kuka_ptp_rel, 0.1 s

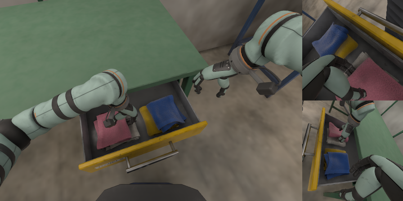R joints 61 68 -34 125 115 -94 28, 439 -169 897, -7 -15 -99, 41 90 -17, 43, tips 13 12 104, 18 67 105, 3 67 105. L joints 54 37 -46 117 102 -126 47, 401 105 756, -17 47 -86, -29 81 50, 43, tips 12 -11 105, 18 -67 105, 3 -65 105. Torso joints 157. Base. Head 0 45. Camera 197 -1 1253, 52 0 -86, 0 -100 0

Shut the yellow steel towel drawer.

R: GRIP(43.0)
L: GRIP(42.1)
L: SET_index({index_x 0.0, index_y 1.3, index_z 0.1})
L: SET_middle({middle_x 0.5, middle_y 1.6, middle_z 0.3})
